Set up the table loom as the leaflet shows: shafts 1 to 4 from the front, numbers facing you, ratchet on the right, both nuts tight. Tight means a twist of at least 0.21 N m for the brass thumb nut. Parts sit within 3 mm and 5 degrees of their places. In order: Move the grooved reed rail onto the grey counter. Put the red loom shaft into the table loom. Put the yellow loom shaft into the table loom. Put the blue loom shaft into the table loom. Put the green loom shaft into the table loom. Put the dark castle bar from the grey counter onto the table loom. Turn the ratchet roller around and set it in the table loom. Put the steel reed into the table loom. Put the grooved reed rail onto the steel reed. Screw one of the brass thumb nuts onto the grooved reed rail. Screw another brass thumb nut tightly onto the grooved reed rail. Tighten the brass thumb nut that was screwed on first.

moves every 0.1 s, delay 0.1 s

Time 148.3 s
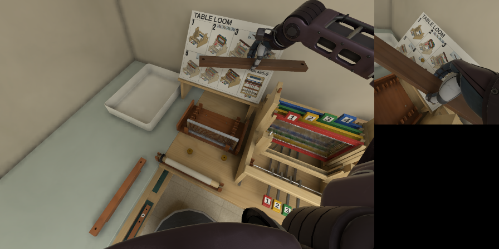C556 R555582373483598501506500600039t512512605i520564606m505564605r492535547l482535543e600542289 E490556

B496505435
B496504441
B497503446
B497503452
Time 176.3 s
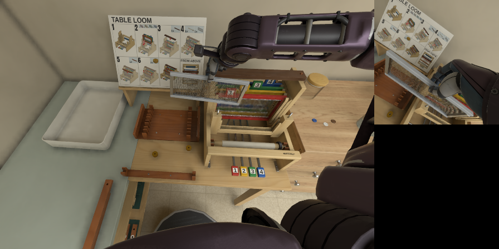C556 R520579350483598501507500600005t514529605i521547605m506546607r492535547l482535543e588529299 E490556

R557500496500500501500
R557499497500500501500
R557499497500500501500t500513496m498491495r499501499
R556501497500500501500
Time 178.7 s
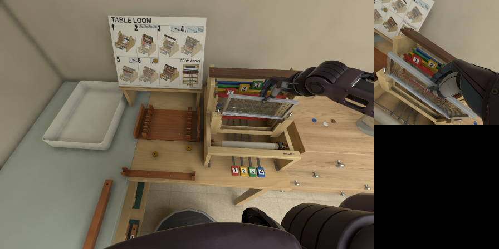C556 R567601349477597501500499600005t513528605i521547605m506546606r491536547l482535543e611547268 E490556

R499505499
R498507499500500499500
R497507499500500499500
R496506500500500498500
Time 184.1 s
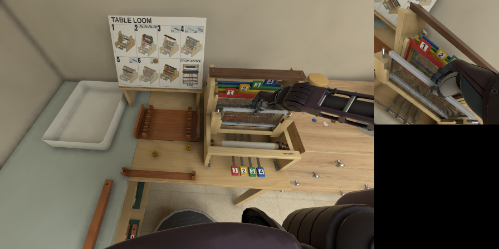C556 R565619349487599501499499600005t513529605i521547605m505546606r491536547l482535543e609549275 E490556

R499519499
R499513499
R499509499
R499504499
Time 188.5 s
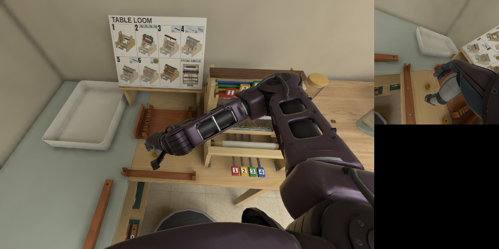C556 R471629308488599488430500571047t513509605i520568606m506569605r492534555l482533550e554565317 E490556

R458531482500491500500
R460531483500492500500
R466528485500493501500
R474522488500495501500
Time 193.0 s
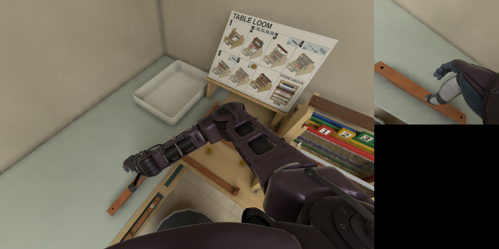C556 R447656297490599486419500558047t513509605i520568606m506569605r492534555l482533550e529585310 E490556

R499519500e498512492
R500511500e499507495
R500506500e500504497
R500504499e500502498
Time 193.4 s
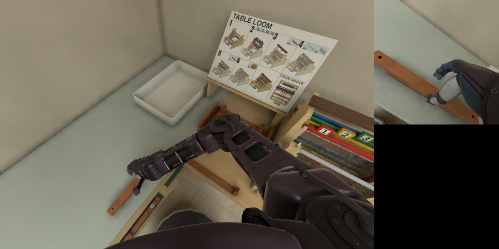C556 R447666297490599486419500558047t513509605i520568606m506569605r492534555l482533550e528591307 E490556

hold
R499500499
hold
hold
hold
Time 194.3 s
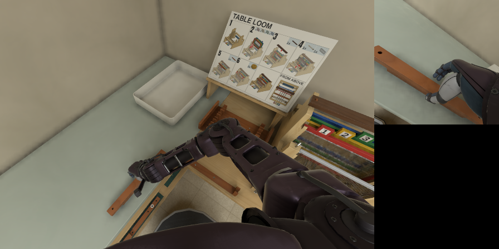C556 R447670297490599486419500558039t513513605i520564606m506565605r492534555l482533550e527593305 E490556

R500508499t500504500i500494500m500495500
Rt500504500i500494500m500495500
Rt500505500i500494500m500495500
Rt500505500i500494500m500495500
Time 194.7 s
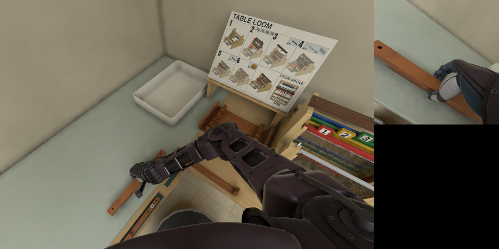C556 R447673296490599486419500558028t513517605i520558606m506559605r492534555l482533550e527596303 E490556

Rt500505500i500498500m500495500
Rt500503499i500497499m500499499
Rt500508498i499496498m500497498r500500499l500500499
Rt500511497i499494498m499496498r500500497l500500498
Rl501500498
R499498500l501500498
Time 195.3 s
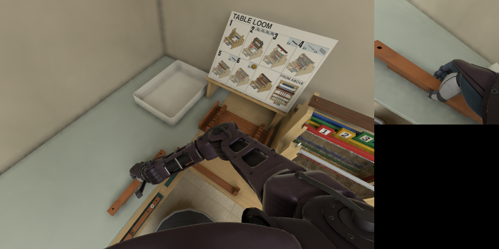C556 R447673296490599486419500558024t513520604i520556605m505556605r492534554l482533549e527596303 E490556

R499488500r500500498l501501498
R500475501r500500498l500500498e504485513
R504461505e509475520
R508453510t502509498r500500498l500500498e514468523
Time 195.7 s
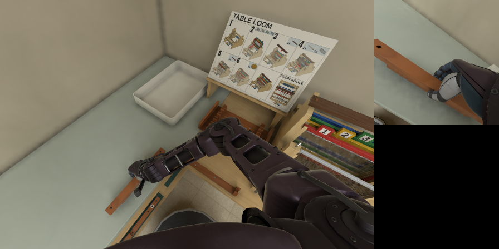C556 R447667297490599486419500558024t512520604i520556605m505557605r492534551l483533546e528593305 E490556

R516453517500503500500e521466522
R524458524500507500500e528469518
R531467530499511500500t501510498r500501498l500501498e534474513
R536474534499514500500e538478508
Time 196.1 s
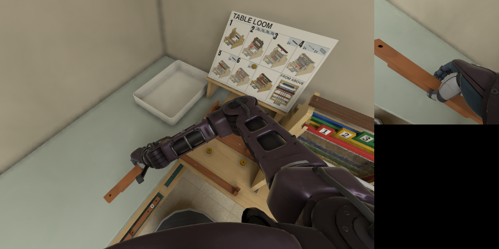C556 R455649305489599487423499563024t513520604i520556605m505556605r492534550l482533545e536580313 E490556

R538478535500515500500e539481504
R539479535500515500500e538482501
R539479534500515500500r499501499l500501500e537481499
R540478531500515500500e536480497
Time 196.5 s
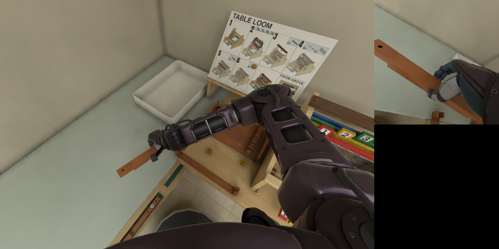C556 R470640320486598489438500578024t513520604i520556605m505556605r492535548l482534543e551572315 E490556

R542478528500516499500e536480495
R545477525500516499500e536480492
R546476521500516500500e539481488
R547476516500516500500e539481485
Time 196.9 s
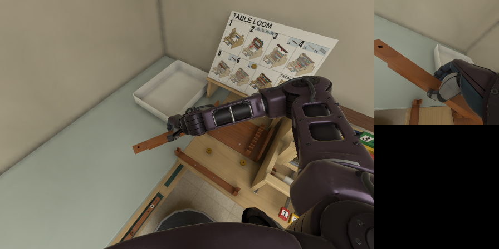C556 R488631331484598492456500590024t513520604i520556605m505556605r491536547l482535543e567564313 E490556

R549475512500516499500
R549475508500515499500
R550475504500515500500
R550476501500515500500
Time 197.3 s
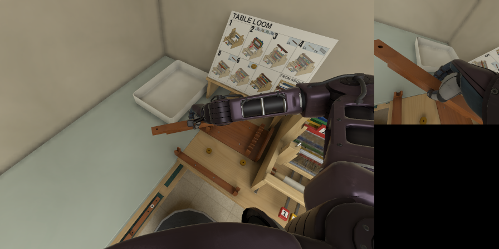C556 R508621336483598496477500597024t513520604i520556605m505556605r491536547l482535543e583557306 E490556

R550475500500515499500e534484469
R548476499500514499500e533482467
R541479499500512499500
R533484498500510500500
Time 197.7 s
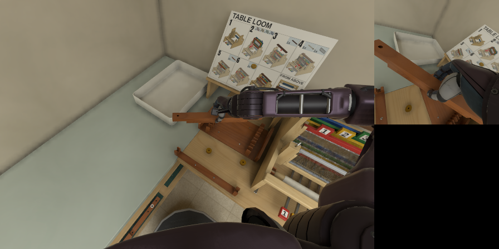C556 R528611337482598500497500600024t513520604i520556605m505556605r491536547l482535543e597551294 E490556

R522489499500507500500
R513493500t500510498
R506496500500502499500
R502498500
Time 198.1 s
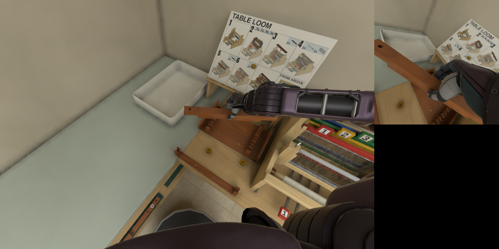C556 R536607337482598501506500600024t513520604i520556605m505556605r491536547l482535543e603549286 E490556

hold
hold
R499499499
hold
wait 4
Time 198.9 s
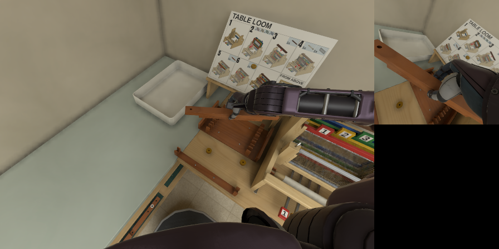C556 R537607337482598502507500600024t512520604i520556605m505556605r491536547l482535543e603549285 E490556

hold
B500500497
B500500487
B500500473
R499499499 B500500459
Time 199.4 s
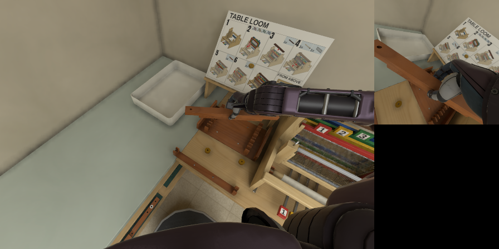C556 R537607337483598501507500600024t512520604i520556605m505556605r491536547l482535543e603549286 E490556

B500500447
B500500436
B500500428
B500500425
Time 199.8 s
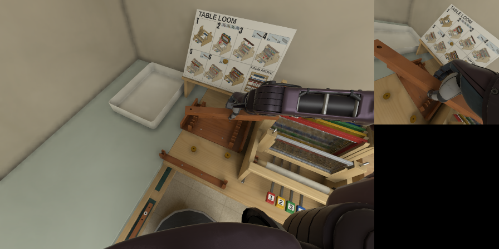C556 R537607337482598501507500600024t512520604i520556605m505556605r491536547l482535543e601549288 E490556

B500500425
B500500427
B500499431
B500499438
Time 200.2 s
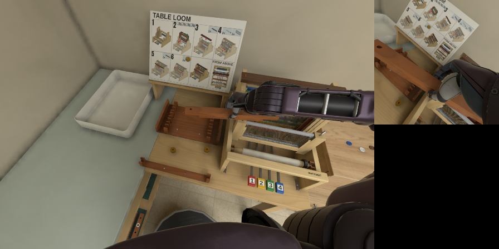C556 R537607337482598502507500600024t512520604i520556605m505556605r491536547l482535543e601549288 E490556

B500500450
B500500462
B500500477
B500500490
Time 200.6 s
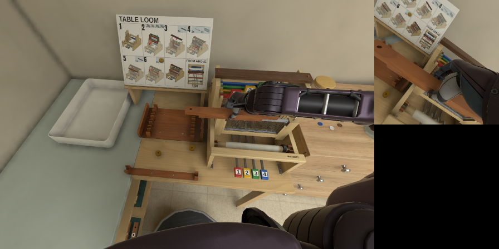C556 R537607337482598502507500600024t512520604i520556605m505556605r491536547l482535543e602549286 E490556

hold
hold
R510500503 B500500500
R522501507
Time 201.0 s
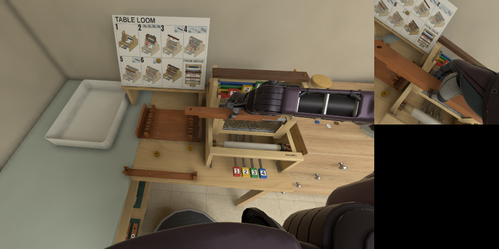C556 R537607337482598501506500600024t512520604i520556605m505556605r491536547l482535543e603549285 E490556

R535502512500501499500
R543503514
R548503516501501499500
R547504516501501499500
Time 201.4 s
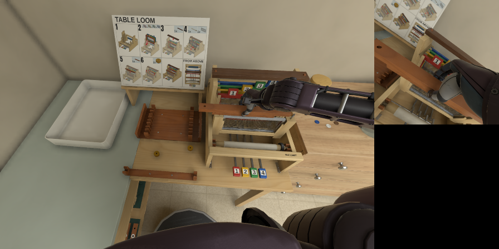C556 R552608342483599501507500600024t512520604i520556605m505556605r491536547l482535543e607549277 E490556

R538508513
R526511509500500499500
R513511505
R504509502
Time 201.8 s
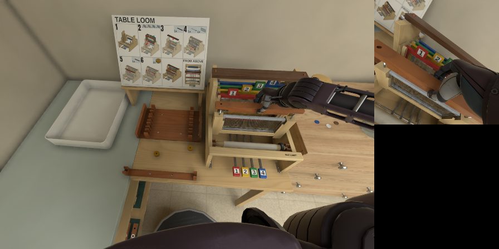C556 R566612348484599502508499600024t512520604i520556605m505556605r491536547l482535543e610549271 E490556

R500506500
R499503499
R499501499
hold
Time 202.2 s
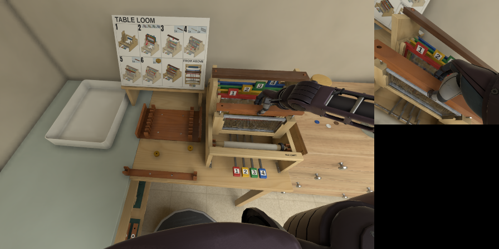C556 R567615348484599502508499600024t512520604i520556605m505556605r491536547l482535543e610550272 E490556

hold
hold
R499503501500501499500
R499506502499501499500
R499506501
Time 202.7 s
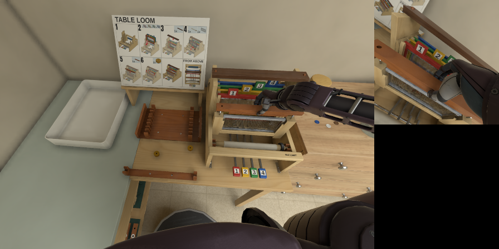C556 R567616348485599502508499600024t512520604i520556605m505556605r491536547l482535543e610550272 E490556

R499504499t502510498i499494499m501495498
R499501497
R499501496
R499501497
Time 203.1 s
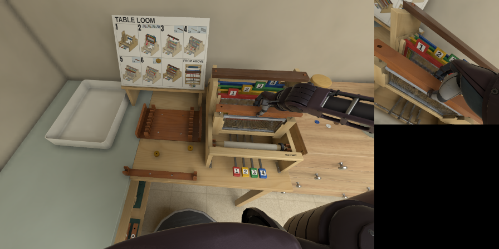C556 R567617348485599501509500600024t513520604i519556606m506556605r491536547l482535543e609550273 E490556

R499501497
R499501499
R499501501
R499501502
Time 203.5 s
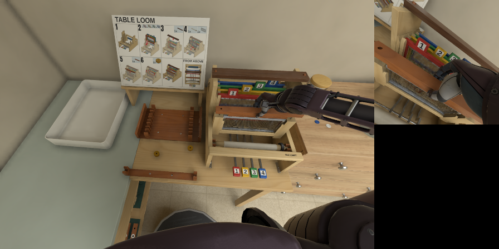C556 R567618347485599501509500600024t513520604i519556606m506556605r491536547l482535543e609550273 E490556

R499501502
R499501500
R499501498
R499501498
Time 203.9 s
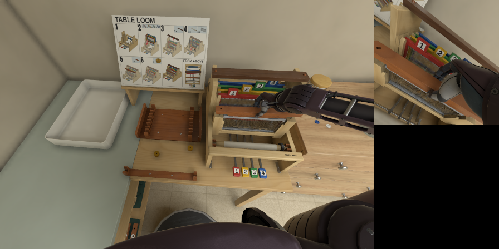C556 R567619348485599501508500600024t513519604i519556606m506556605r491536547l482535543e609550273 E490556

hold
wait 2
R499500500
R499502500
R499504500
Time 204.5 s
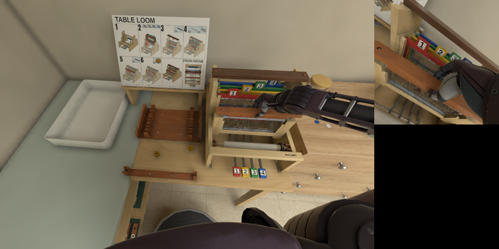C556 R567619348485599501509500600024t513519604i519556606m506556605r491536547l482535543e609551273 E490556

R500504501
hold
R498501499
R497501499
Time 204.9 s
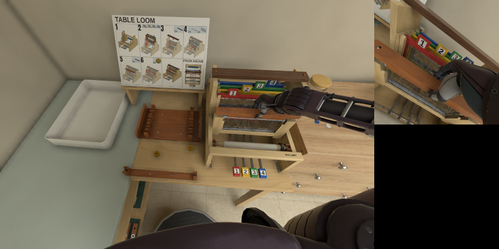C556 R567621348485599501508500600024t513519605i519555606m506556605r491536547l482535543e609551274 E490556

R497502500
R499501500
R501501499
R501502498
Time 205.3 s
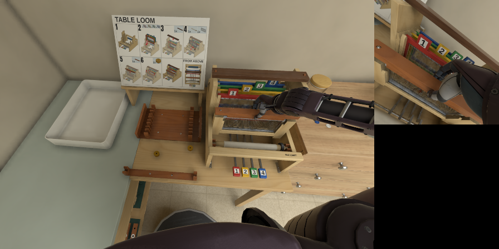C556 R567621348485599501508500600024t513519604i519555606m506556605r491536547l482535543e609551275 E490556

R501503499
R500502501
R498501500m499497499
R497501499500500501500
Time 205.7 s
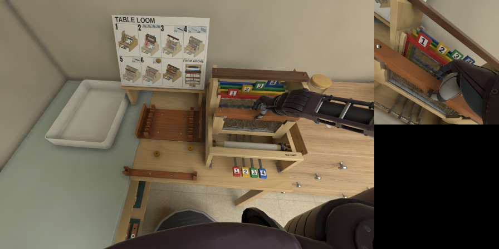C556 R567622348485599501508500600024t513519605i519555606m506556605r491536547l482535543e609551274 E490556

R498502499
R500503500500500502500
R500503500
R499503500500500502500
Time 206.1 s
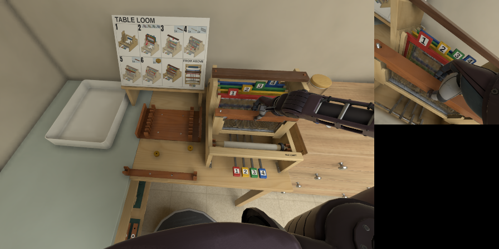C556 R567623348483599501508500600024t513519604i519555606m505556605r491536547l482535543e609552275 E490556

R499503499
R499503499
hold
hold
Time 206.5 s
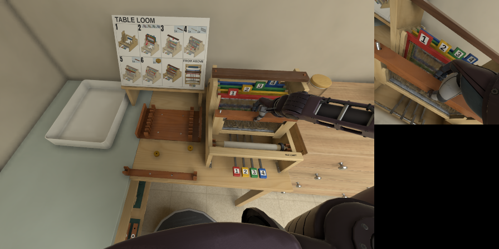C556 R567625348481598501508500600024t513519604i519555606m505556605r491536547l482535543e609552275 E490556

R499501500t501506499i500497499m500498499
Rt500501500i500499500m500499500
R499500500t500498500i500502500m500502500
Rt500496500i500504500m500504500
Rt500493500i500509500m500508500r500499501l500499501
Rr500499504l500500502
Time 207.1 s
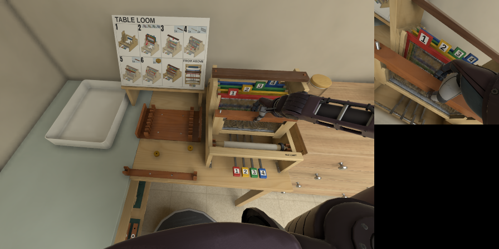C556 R567625348482598501508501600030t513516605i519558606m505559605r491536547l482535543e608552275 E490556

Rt500498500i500505500r500499503l500498504
Rt500501500r500499506l500499502
Rl501498503
Rl501499503
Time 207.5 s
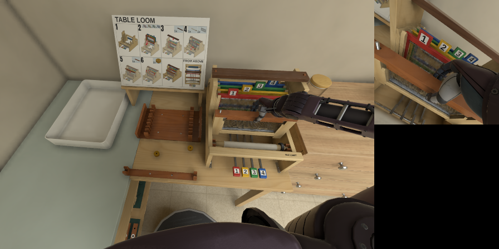C556 R567625348482598501508501600039t513513605i520565606m505565605r491534551l481533546e608552275 E490556

R499495499r500500502
R499486499
R499478499l500500501
R499475499
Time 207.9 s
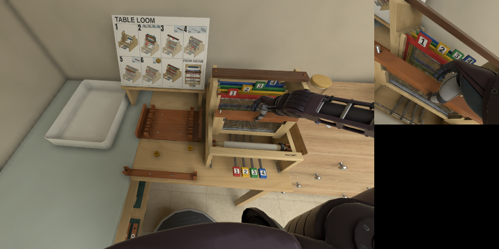C556 R567622348482598501509500600039t513514605i520565606m505565605r491534555l482532549e609551274 E490556

R499479500
R499488500
hold
hold
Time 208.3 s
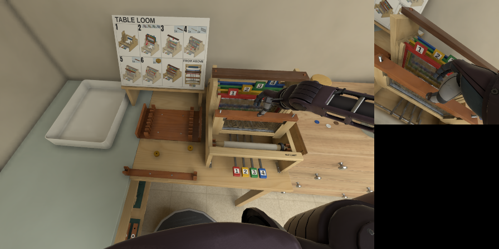C556 R567615348482598501508500600039t513514605i520565606m505565605r491534555l482532550e610550272 E490556

hold
R499500499
Rt499496501i499505501m499493497
Rt500488501i497514501m499479485
Rt500480499i496521499m499475472
Rt500480498i495519497m500480463
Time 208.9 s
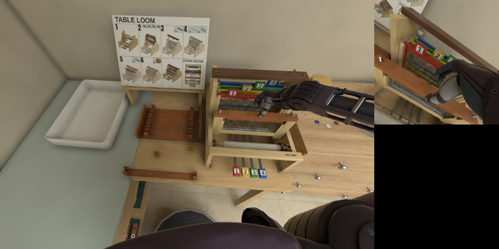C556 R567615348482598501508501600043t512507606i518574607m505550596r491534555l482532550e610550272 E490556

Ri496511497m501491475
hold
Rm501499495
Rm500500496
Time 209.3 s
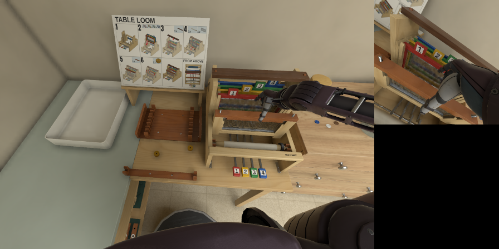C556 R567615348482598501508501600060t512490603i513589604m505536566r491534555l482532550e610550272 E490556

R498495500t500513501i499491501
R497483499500498498500t500516501i499489501
R489476498500497497500t500514501i499487501
R470481494500497496500t500511500i500487500
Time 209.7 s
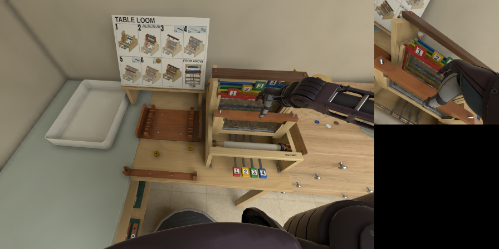C556 R567611348483599501507500600043t512502605i512579605m505536562r491534555l482532550e610549271 E490556

R452491491500497496500t500506500i500488500e491496524
R442497489500497495500t500505500i500495500e485496534
R441499489500497495500t500504500i500496500e480497538
R441500488500497496500e475500541
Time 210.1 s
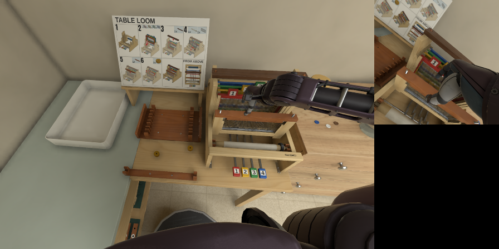C556 R548607344489599500503500600030t512510605i512568605m505536562r491534555l482532550e607548279 E490556

R442501488500497497500t500499500i500498500e469500543
R442503488500497496500t501504499i501493499m500500499r500500499
R442507489500497496500t500501500i500498500m500500501r501500500e457502545
R444516489500497497500i500501500e451498543
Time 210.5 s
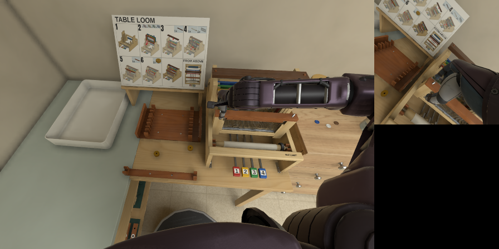C556 R525608339495600500499500600024t513513604i513563605m505536562r491534555l482532550e594548297 E490556

R450526490500497497500m500500501r500500501e450504537
R459536491500497497500e453516528
R469545493500498498500e462528518
R479552495500499499500e471533510
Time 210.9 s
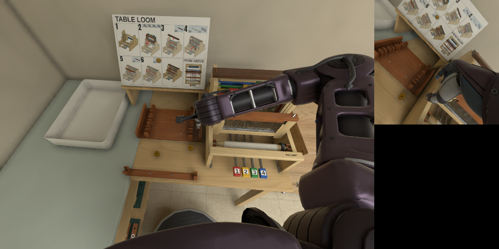C556 R507620336499600500495500600026t512513605i512566605m505536563r492534556l482532550e575550312 E490556

R488556497e479537503
R495557498e486537498
R499558499e488536495
R500558499e488535493
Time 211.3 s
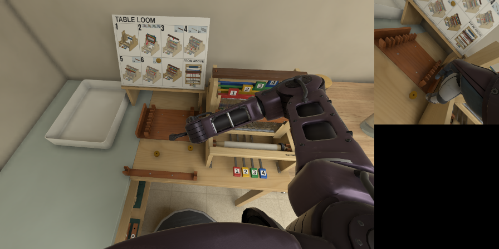C556 R502642335500600500495500600026t512513605i512566605m505536563r492534556l482532550e564564314 E490556

R500555499e487534492
R500548499e488530491
R501538500e491524492
R501524500
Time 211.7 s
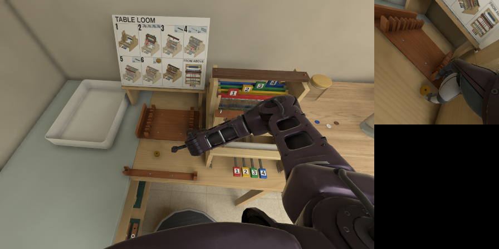C556 R502664335500600500495500600026t512513605i512566605m505536563r492534556l482532550e559578311 E490556

R501514499
R500506499
R500503499
hold
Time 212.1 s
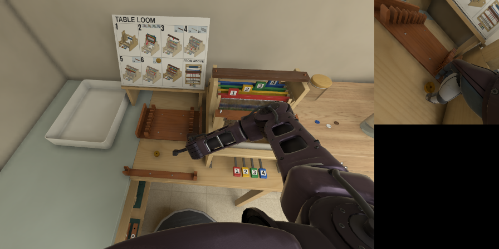C556 R502669335499600500494500600026t512513605i512566605m505536563r492534556l482532550e557582310 E490556

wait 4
R500500500
hold
hold
R500499499
hold
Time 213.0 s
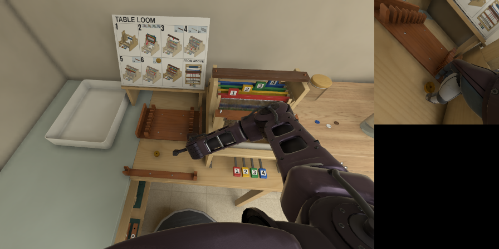C556 R503669335499600500494500600026t512513605i512566605m505536563r492534556l482532550e557583309 E490556

Rt500504500i500497500
R500505500500500499500t500506500i500495500
R500511501
R500513501t500505500i500495500
